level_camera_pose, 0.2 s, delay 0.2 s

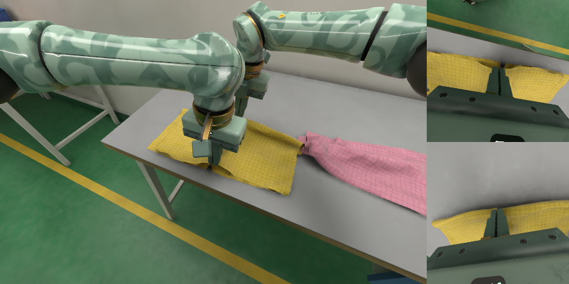R 76 320 403, -3 100 0, 91 3 -42, 2. L 2 321 237, 1 100 0, -91 1 42, 2. Base. Head 0 48. Camera 515, 0 74 67, 100 0 0
R519580351497600500591503458002 L501580309501600500409501542002 B500500500 E500500

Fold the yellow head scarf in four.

R521576350497600500591502458000 L502576309501600499409501542000
